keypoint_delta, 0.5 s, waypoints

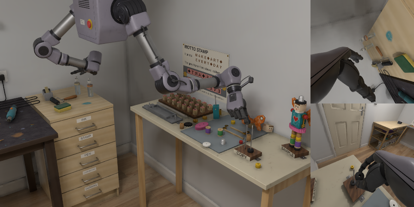R 395 676 1471, 41 91 -10, -38 7 -92, 13, tips 15 28 124, 22 65 125, 5 45 63, -12 43 56, -28 40 51. L -512 631 2156, -90 42 11, -23 -24 -94, 96, tips 15 12 123, 26 -105 124, 5 -106 125, -16 -106 122, -40 -102 103. Base. Camera 1643, -1 37 93, 100 3 0

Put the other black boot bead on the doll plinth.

R500570500495501488505499512t502510498i499489497m500499501r500500500l500500500 L500500500 B500500500
